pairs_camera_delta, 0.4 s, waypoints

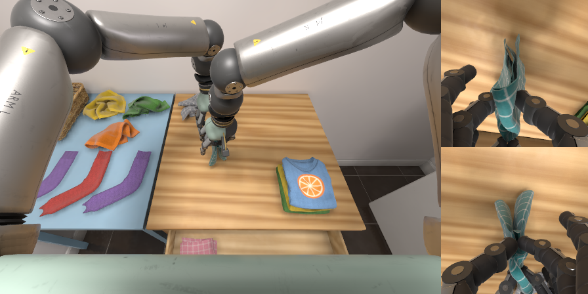R -6 -15 608, -8 40 91, -98 15 -15, 0, tips 0 -6 143, 23 57 153, 0 11 147, -23 47 152. L -23 -73 665, 9 73 68, 97 -20 9, 1, tips 0 8 144, 23 -50 152, 0 -11 148, -23 -45 152. Base. Head 0 54. Camera 1444, 0 -58 -82

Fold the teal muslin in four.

R: position x=+8 y=-4 z=+3 rotation rx=+1.0 ry=-3.8 rz=-10.7 thumb thumb_x=+0 thumb_y=+3 thumb_z=-2 index index_x=+0 index_y=-1 index_z=+0 middle middle_x=+0 middle_y=-6 middle_z=-2 ring ring_x=+0 ring_y=-1 ring_z=+0 | L: position x=-8 y=+0 z=+1 rotation rx=+0.6 ry=-5.5 rz=-10.6 grip=-1 thumb thumb_x=+0 thumb_y=-5 thumb_z=-3 index index_x=+0 index_y=+3 index_z=+0 middle middle_x=+0 middle_y=+6 middle_z=-2 ring ring_x=+0 ring_y=+0 ring_z=+0 | base forward=+0 left=+0 turn_left=+0.0 | head pan=+0.1 tilt=+0.0
